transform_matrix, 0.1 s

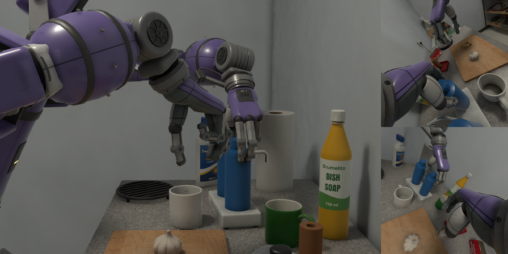R 424 -263 193, 0 0 -100, 88 47 0, 50, tips 15 14 124, 24 79 125, 6 79 125, -10 40 66. L 527 -88 153, 1 -1 -100, -9 100 -1, 44, tips 28 -16 124, 21 -77 125, 4 -73 124, -10 -43 56. Base. Camera 365 -1027 371, 6 98 -17, 100 -6 -1
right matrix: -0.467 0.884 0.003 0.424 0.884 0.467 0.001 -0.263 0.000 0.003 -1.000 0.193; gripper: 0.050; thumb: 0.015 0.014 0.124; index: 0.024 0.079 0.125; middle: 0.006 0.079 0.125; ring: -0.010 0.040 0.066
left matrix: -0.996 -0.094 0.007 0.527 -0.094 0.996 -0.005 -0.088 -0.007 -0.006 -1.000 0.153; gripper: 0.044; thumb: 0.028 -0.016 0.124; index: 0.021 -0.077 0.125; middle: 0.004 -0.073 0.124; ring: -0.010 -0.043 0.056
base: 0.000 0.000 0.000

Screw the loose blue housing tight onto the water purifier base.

right thumb: 0.015 0.015 0.124; index: 0.024 0.080 0.125; middle: 0.006 0.080 0.125; ring: -0.010 0.041 0.066
left matrix: -0.999 -0.033 -0.001 0.523 -0.033 0.999 0.004 -0.088 0.001 0.004 -1.000 0.142; gripper: 0.029; thumb: 0.020 -0.060 0.108; index: 0.021 -0.053 0.119; middle: 0.005 -0.055 0.117
